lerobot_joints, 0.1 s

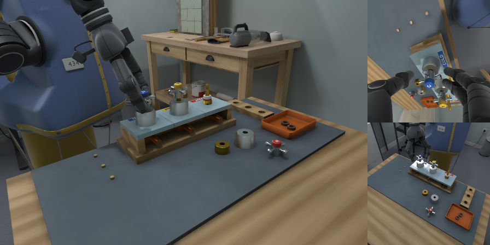R joints 139 51 -111 143 -65 13 54, 551 -169 965, 31 20 -93, -64 76 -5, 68, tips 0 -46 177, 15 45 178, -15 44 178. Torso joints 467. Camera 941 -592 1165, -48 76 -43, 85 52 -3
{"j1.pos": 139.1, "j2.pos": 50.8, "j3.pos": -111.3, "j4.pos": 142.5, "j5.pos": -65.3, "j6.pos": 13.4, "j7.pos": 53.6, "grip.pos": 45, "thumb_x.pos": 0.0, "thumb_y.pos": -45.9, "thumb_z.pos": 176.6, "index_x.pos": 15.2, "index_y.pos": 44.7, "index_z.pos": 178.3, "middle_x.pos": -15.2, "middle_y.pos": 44.1, "middle_z.pos": 178.0, "t1.pos": 467.0}

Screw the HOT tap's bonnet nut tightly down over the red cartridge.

{"j1.pos": 140.9, "j2.pos": 47.6, "j3.pos": -110.4, "j4.pos": 137.9, "j5.pos": -68.4, "j6.pos": 22.5, "j7.pos": 51.9, "grip.pos": 45, "thumb_x.pos": 0.0, "thumb_y.pos": -46.2, "thumb_z.pos": 176.8, "index_x.pos": 15.2, "index_y.pos": 45.2, "index_z.pos": 178.6, "middle_x.pos": -15.2, "middle_y.pos": 44.5, "middle_z.pos": 178.0, "t1.pos": 467.2}
